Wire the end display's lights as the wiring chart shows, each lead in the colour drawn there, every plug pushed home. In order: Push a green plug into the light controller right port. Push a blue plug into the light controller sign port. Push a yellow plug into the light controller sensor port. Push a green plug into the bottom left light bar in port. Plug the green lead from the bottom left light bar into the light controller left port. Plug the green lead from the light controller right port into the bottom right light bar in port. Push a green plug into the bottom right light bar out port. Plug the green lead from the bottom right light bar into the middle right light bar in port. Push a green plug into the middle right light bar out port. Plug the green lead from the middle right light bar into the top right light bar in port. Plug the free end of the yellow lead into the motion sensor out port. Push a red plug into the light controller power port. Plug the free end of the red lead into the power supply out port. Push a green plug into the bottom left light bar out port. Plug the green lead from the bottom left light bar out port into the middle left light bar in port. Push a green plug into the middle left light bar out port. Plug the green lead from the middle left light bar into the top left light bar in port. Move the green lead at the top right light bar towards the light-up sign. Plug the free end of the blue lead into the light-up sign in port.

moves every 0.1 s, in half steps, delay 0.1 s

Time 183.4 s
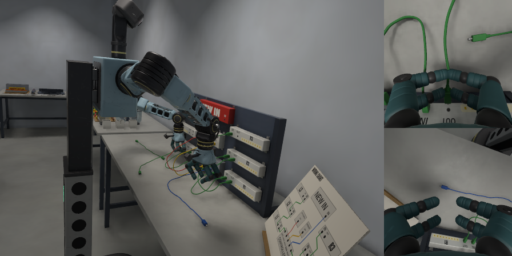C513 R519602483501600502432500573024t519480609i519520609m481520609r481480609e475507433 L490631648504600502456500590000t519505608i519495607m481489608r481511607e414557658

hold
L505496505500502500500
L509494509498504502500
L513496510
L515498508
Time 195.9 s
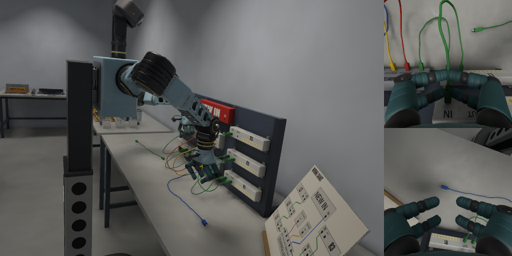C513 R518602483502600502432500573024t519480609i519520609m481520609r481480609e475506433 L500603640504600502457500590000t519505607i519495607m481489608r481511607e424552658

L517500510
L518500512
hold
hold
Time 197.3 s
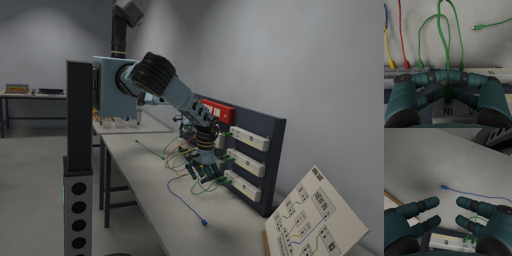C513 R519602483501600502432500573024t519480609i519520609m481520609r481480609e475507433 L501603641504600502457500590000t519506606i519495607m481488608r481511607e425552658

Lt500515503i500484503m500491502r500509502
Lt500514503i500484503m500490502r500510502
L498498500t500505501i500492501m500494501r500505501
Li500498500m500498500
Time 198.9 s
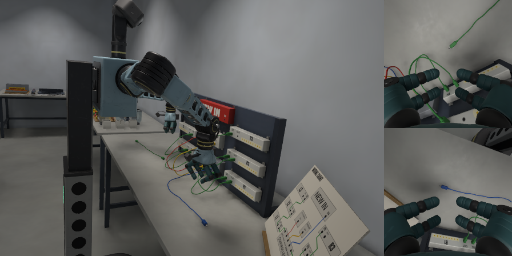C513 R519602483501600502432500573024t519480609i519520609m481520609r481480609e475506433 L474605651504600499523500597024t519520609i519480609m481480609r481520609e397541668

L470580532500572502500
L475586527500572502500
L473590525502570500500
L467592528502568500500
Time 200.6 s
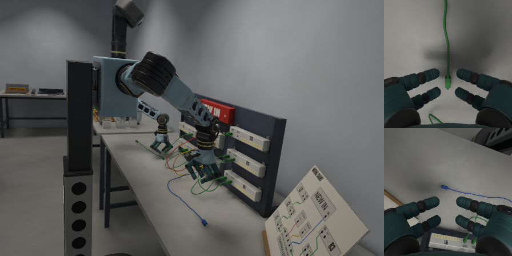C513 R519602483501600502432500573024t519480609i519520609m481520609r481480609e475506433 L464640661501600498582500558024t519520609i519480609m481480609r481520609e396549664

L498536500
L498526500
L498518500
hold
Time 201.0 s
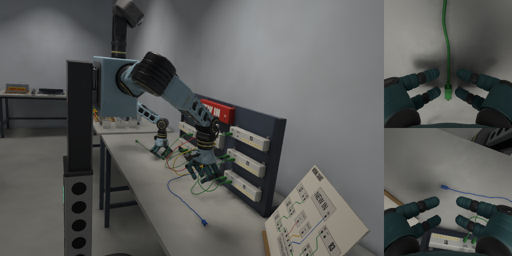C513 R519602483501600502432500573024t519480609i519520609m481520609r481480609e475506433 L464646661501600498582500558024t519520609i519480609m481480609r481520609e398552662

hold
hold
Lt500495500i500505500m500505500r500495500
hold
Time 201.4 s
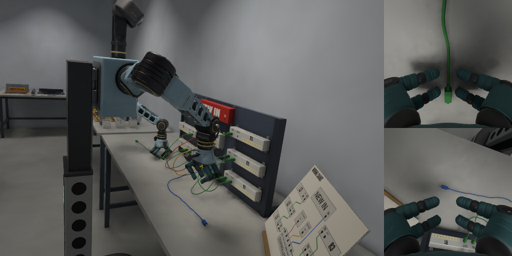C513 R519602483501600502432500573024t519480609i519520609m481520609r481480609e475507433 L464647661502600498582500558023t519519609i519480609m481481609r481519609e398552662

L498502498m500505500
Lt500496501i500504501m500505500r500495500
Lt500496501i500504501m500505500r500495500
Lt500496501i500504501m500505500
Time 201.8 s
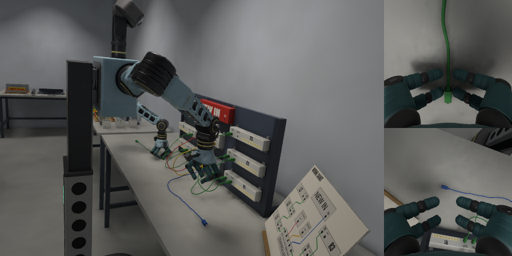C513 R519602483501600502432500573024t519480609i519520609m481520609r481480609e475507433 L464647660502600498582500558011t519513609i519486609m481487609r481514609e398552662

Lt500495500i500505500m500500499r500501500
Lt500495500i500505500m500499499
Lt500495500i500505500
Lt500495501i500504501
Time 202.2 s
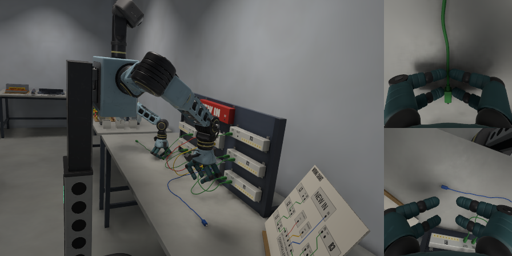C513 R519602483501600502432500573024t519480609i519520609m481520609r481480609e475507433 L464647660502600498582500558001t519508609i519491608m481486609r481514609e398552662

Lt500495500i500504500
Lt500495500i500505500
Lt500497497i500505496m500505497r500494497
Lt500491492i500515488m500515490r500485489
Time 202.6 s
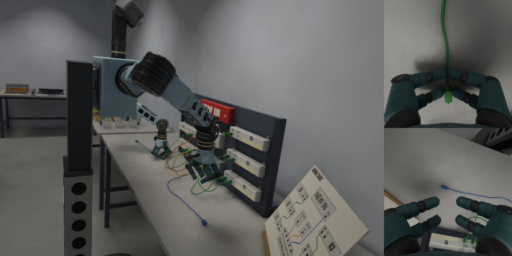C513 R519602483501600502432500573024t519480609i519520609m481520609r481480609e475507433 L464647660501600498582500558000t519506610i519492610m481486609r481514609e398552662

Lt500486485i500521478m500522480r500478480
Lt500485485i500522477m500522479r500478479
L498498500
L498486500i500520479
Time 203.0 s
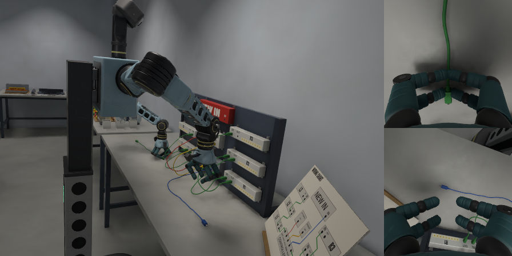C513 R519602483501600502432500573024t519480609i519520609m481520609r481480609e475507433 L464647660501600498582500558000t519505608i519494607m481489607r481511607e398552662

L500468498500498498500t500486487
L501438496500486498500
L505414493500470498500
L513402488500452500500
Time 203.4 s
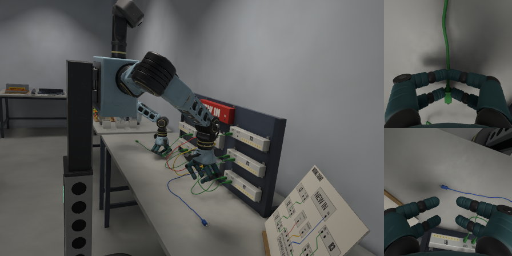C513 R519602484501600502432500573024t519480609i519520609m481520609r481480609e475506433 L464639660503600498577499563000t519505608i519494607m481489608r481511607e395549664

L518402484498440500500
L528408478498432500500
L533414476498428498500e513484508
L539420475498426498500
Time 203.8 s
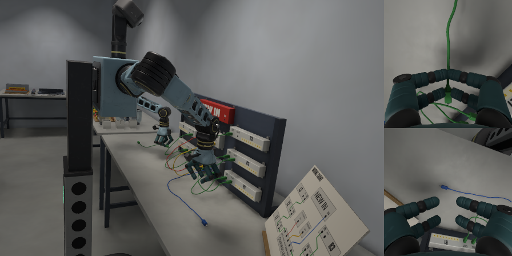C513 R519602483501600502432500573024t519480609i519520609m481520609r481480609e475507433 L469622656504600499545499589000t519505608i519494607m481489608r481511607e394544666

L541424475498426498500
L543424473498426498500
L543424473500426500500
L547420472500426500500
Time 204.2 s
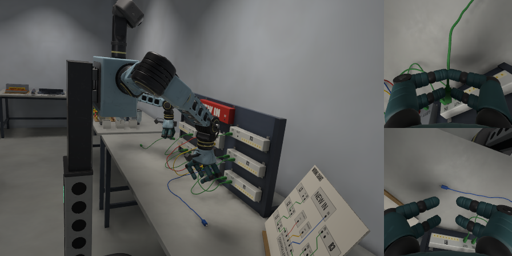C513 R519602483501600502432500573024t519480609i519520609m481520609r481480609e475507433 L476610652505600500508500600000t519504608i519494607m481489608r481511607e399544667

L549422474500428500500
L555438475500430498500
L562462478500436498500
L551498486500452498500
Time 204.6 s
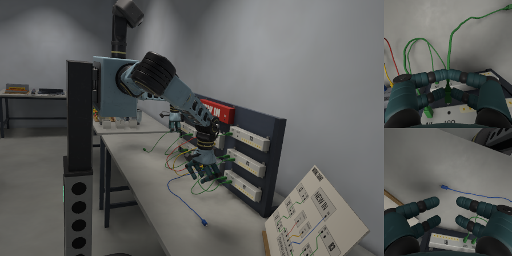C513 R519602483501600502432500573024t519480609i519520609m481520609r481480609e475507433 L485600648505600502468499595000t519504608i519494607m481489608r481511607e408547665

L534522494500472498500
L514526498
L502516502
hold
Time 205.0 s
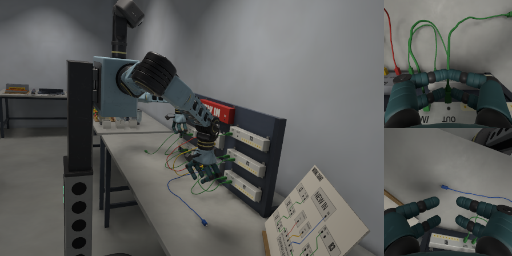C513 R519602483501600502432500573024t519480609i519520609m481520609r481480609e475506433 L490603647505600503456500590000t519504608i519494607m481489608r481511607e412550663

hold
hold
hold
hold
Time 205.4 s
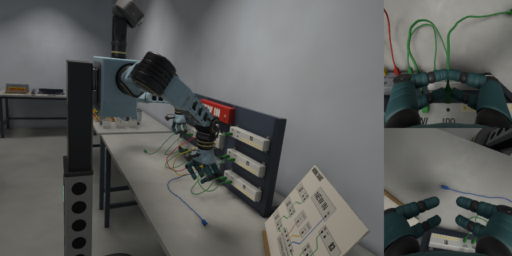C513 R519602483501600502432500573024t519480609i519520609m481520609r481480609e475506433 L490603648505600503457500590000t519504608i519494607m481489608r481511607e412550663

hold
hold
hold
L507498505498502502500
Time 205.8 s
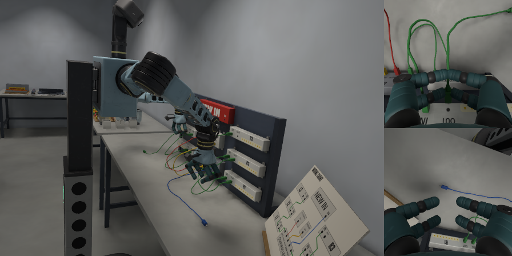C513 R519602483501600502432500573024t519480609i519520609m481520609r481480609e475506433 L490603648505600503457500590000t519504608i519494607m481489608r481511607e412550663

L513496508498504502500
L517496510498504502500
L515498508
L513498508
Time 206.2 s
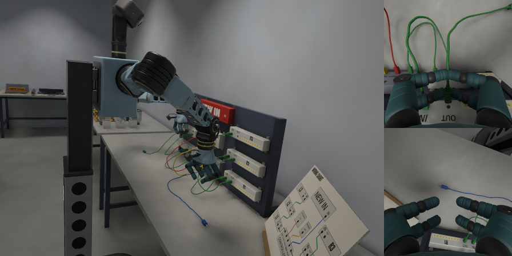C513 R519602483501600502432500573024t519480609i519520609m481520609r481480609e475506433 L493603649504600502458500591000t519504608i519495607m481489608r481511607e415550662

L513498508
L513500506
L511500507
L511500507
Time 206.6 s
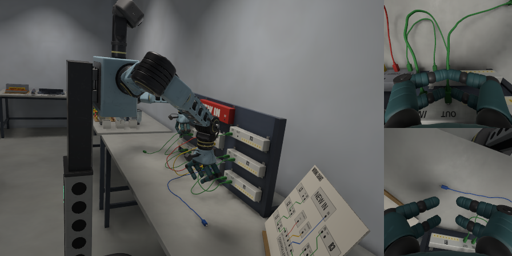C513 R518602483502600502432500573024t519480609i519520609m481520609r481480609e475506433 L495603650504600502458500591000t519504608i519495607m481489607r481511607e417550661

L513500508
L515500508
L517502510
hold
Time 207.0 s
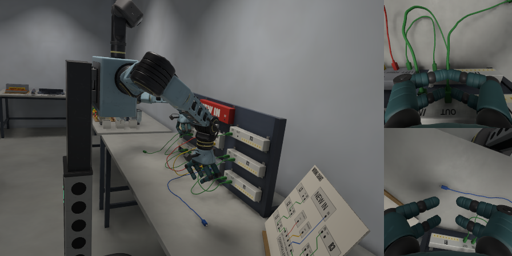C513 R518602483502600502432500573024t519480609i519520609m481520609r481480609e475507433 L496603651504600502458500591000t519504608i519495607m481489607r481511607e419550661

hold
L504500503
L500500500
L498498500
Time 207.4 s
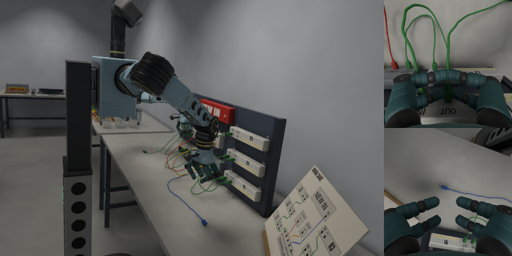C513 R518602483502600502432500573024t519480609i519520609m481520609r481480609e475507433 L496603651504600502458500591000t519504608i519495607m481489607r481511607e419550661

hold
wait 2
Li500519480m500520480r500480480
Lt500493492i500513487m500515487r500485487
Lt500505499i500499497m500502497r500497497
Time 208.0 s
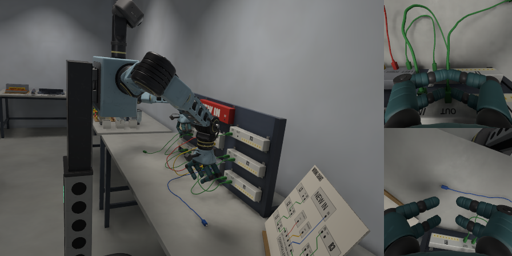C513 R519602483501600502432500573024t519480609i519520609m481520609r481480609e475507433 L496603651504600502458500591000t519504607i519494607m481489607r481511607e418550661

Lt500514501i500487501m500492501r500507501
L500500500t500516502i500484502m500490501r500509501
Lt500515503i500484503m500490502r500509502
Lt500506501i500492501m500495501r500506501
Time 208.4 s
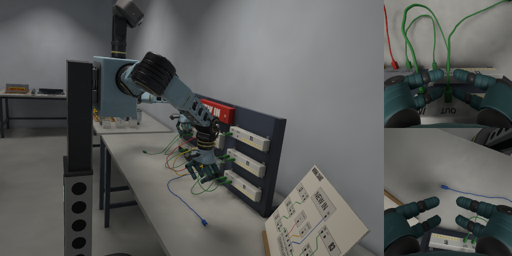C513 R519602483501600502432500573024t519480609i519520609m481520609r481480609e475507433 L497603651504600502458500591025t519521609i519480609m481481608r481520609e418550661

Lt500501500i500498500r500502500
L496498499i500501500m500498502
L490486497m500498502r500499500
L475472497500498500500t500499500
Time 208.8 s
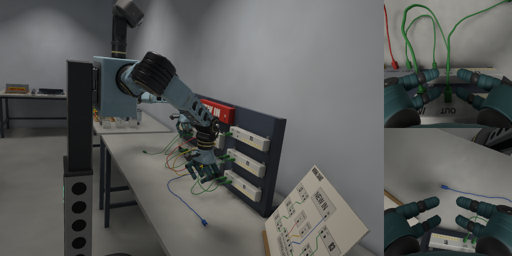C513 R519602483501600502432500573024t519480609i519520609m481520609r481480609e475506433 L496602651504600501458500591025t519521609i519479609m481480609r481521609e418550661

L450466502500484500500
L423472510500466502500m500500499
L409492517500448502500m500501499
L408512525500436502500
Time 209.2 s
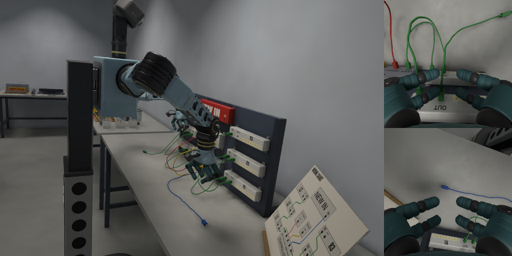C513 R519602483501600502432500573024t519480609i519520609m481520609r481480609e475506433 L486598652504600502445500583024t519520609i519480609m481479609r481520609e409547665

L417528530500430502500
L426538533498428502500
L434538536498428502500
L438536538498428500500
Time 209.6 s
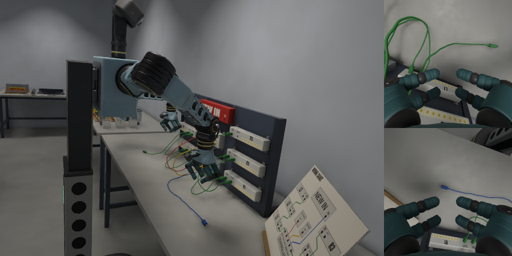C513 R519602483501600502432500573024t519480609i519520609m481520609r481480609e475507433 L473603657502600503416500554024t519520609i519480609m481480609r481520609e397544666

L441532542500426500500
L443526547500426500500
L446514555500426502500
L451508560500428500500
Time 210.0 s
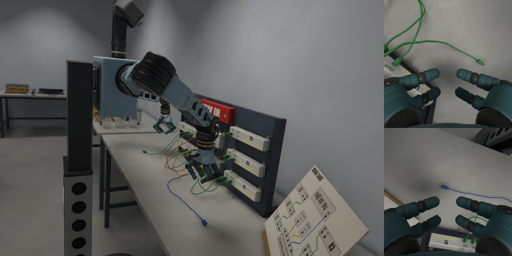C513 R519602483501600502432500573024t519480609i519520609m481520609r481480609e475507433 L464608665500600503401500514024t519520609i519480609m481480609r481520609e388540667

L449512561500428500500
L447520561500428500500
L441524564500428500500
L440524568500430500500
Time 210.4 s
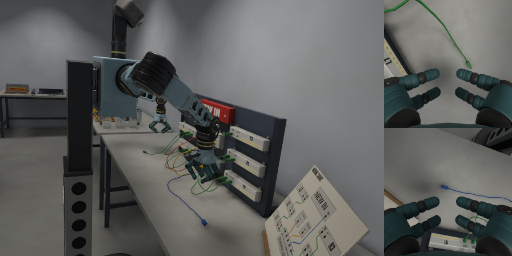C513 R519602484501600502432500573024t519480609i519520609m481520609r481480609e475507433 L454611677499600502406500467024t519520609i519480609m481480609r481520609e383534668

L437522576500432500500
L439524578500440500500
L451528564500456500500
L467532542
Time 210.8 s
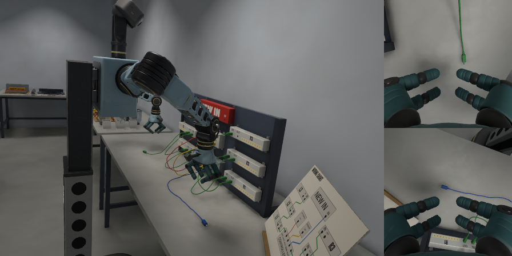C513 R518602484501600502432500573024t519480609i519520609m481520609r481480609e475507433 L446615688498600501420499440024t519520609i519480609m481480609r481520609e380530668

L482526520502490500500
hold
hold
hold
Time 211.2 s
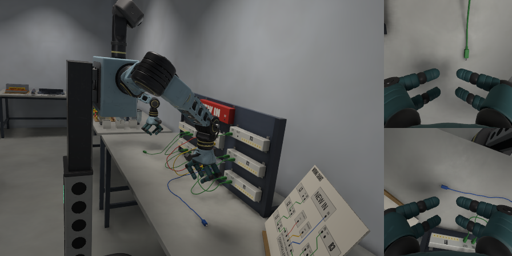C513 R519602484501600502432500573024t519480609i519520609m481520609r481480609e475507433 L444619691498600502423500436024t519520609i519480609m481480609r481520609e380530668

hold
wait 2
L497508490
L493518477500498500500
L488538455500496500500
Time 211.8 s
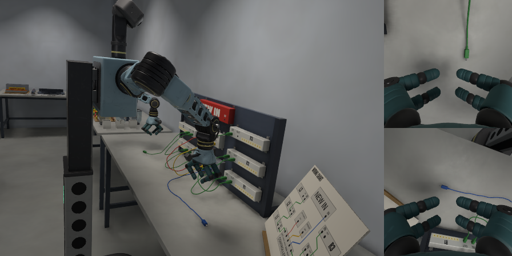C513 R519602484501600502432500573024t519480609i519520609m481520609r481480609e475507433 L444619690498600502423500436024t519520609i519480609m481480609r481520609e379531667

L483552440500494500500
L483564426500492500500
L483566426500492500500
L488556437
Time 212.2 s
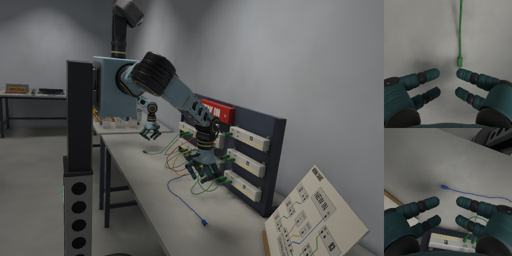C513 R518602484501600502432500573024t519480609i519520609m481520609r481480609e475507433 L441628681498600502425500434024t519520609i519480609m481480609r481520609e379534667

L494544452498496498500e503520496
L497524474
hold
hold
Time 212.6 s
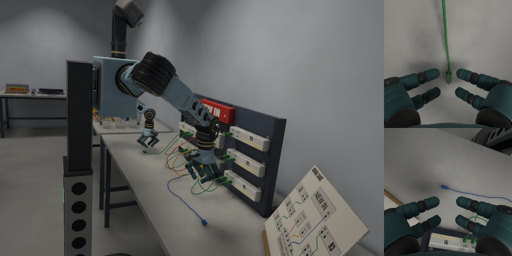C513 R519602484501600502432500573024t519480609i519520609m481520609r481480609e475507433 L440635673498600502427500432024t519520609i519480609m481480609r481520609e379536666

hold
L498514498
L500530500
L500546500502500500500
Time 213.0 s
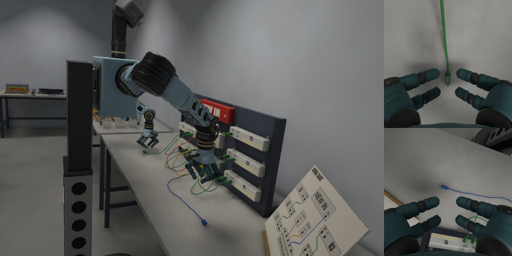C513 R518602483501600502432500573024t519480609i519520609m481520609r481480609e475507433 L440637673498600501427500432024t519520609i519480609m481480609r481520609e379538666

L500550500
L498544498
L498536498
L498526498
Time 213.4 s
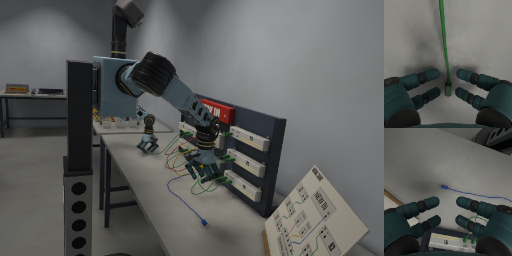C513 R519602484501600502432500573024t519480609i519520609m481520609r481480609e475507433 L440645673498600502427500432024t519520609i519480609m481480609r481520609e381544664

L498518500
L498510500
hold
hold
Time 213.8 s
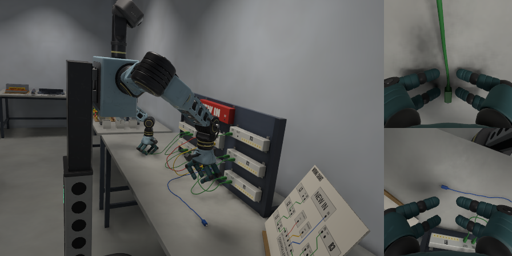C513 R519602483501600502432500573024t519480609i519520609m481520609r481480609e475507433 L440647673499600502427500432024t519520609i519480609m481480609r481520609e382545663

hold
Lt500496500i500505500m500505500r500495500
hold
Lt500496500m500505500r500495500
Lt500496501i500504501m500505500r500495500
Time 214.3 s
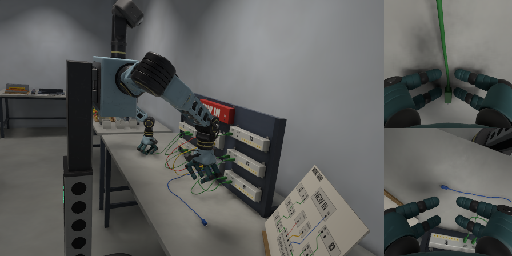C513 R519602483501600502432500573024t519480609i519520609m481520609r481480609e475507433 L440647673499600502427500432016t519516608i519484608m481484609r481516609e382545663

Lt500496501i500504501m500505500r500495500
Lt500496501i500504501m500505500r500495500
Lt500496501i500504501m500499500r500501500
Lt500496501i500504501m500499500r500501500
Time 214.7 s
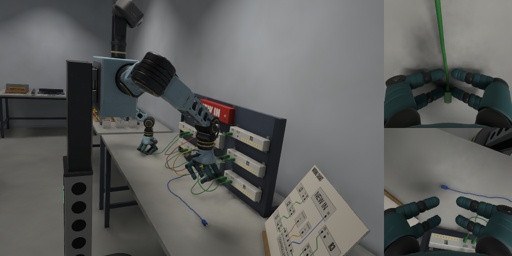C513 R519602483501600502432500573024t519480609i519520609m481520609r481480609e475507433 L440647673499600502427500432007t519511609i519488609m481487610r481513609e382545663

Lt500495500i500505500
Lt500495501
Lt500495501i500505501
Lt500500499i500501500m500501499r500499499
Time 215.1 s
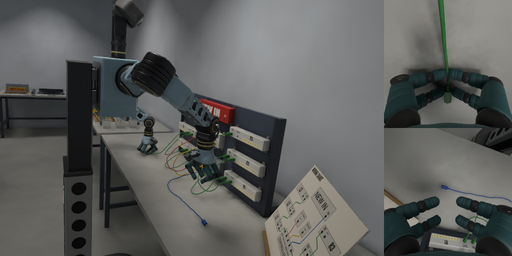C513 R519602483501600502432500573024t519480609i519520609m481520609r481480609e475507433 L440647673499600502427500432000t519507610i519491610m481486609r481514609e382545663

Lt500494495i500510493m500511493r500489493
L498504500500500502500t500488489i500519483m500520484r500481484
Lt500484485i500523476m500523477r500477477
Li500522477m500522478r500478478
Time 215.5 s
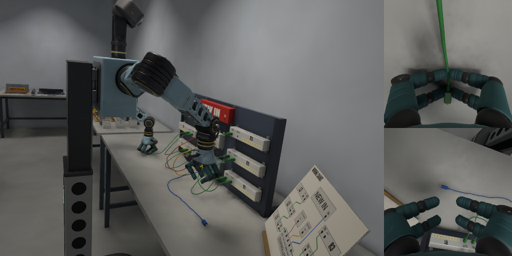C513 R519602483501600502432500573024t519480609i519520609m481520609r481480609e475507433 L440647673498600502427500432000t519506607i519494608m481489608r481511608e382545663

L498494500t500486487i500520479m500521479
L500478498t500487489i500519480r500479479
L505454493500506500500
L514424486500518500500
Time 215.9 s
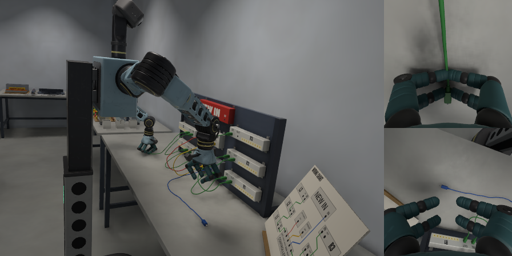C513 R519602484501600502432500573024t519480609i519520609m481520609r481480609e475507433 L441644673498600502426500432000t519505607i519495607m481489608r481511608e381543664

L527406475500534500500
L542398463500548500500
L553402453500558500500
L560412446500564502500
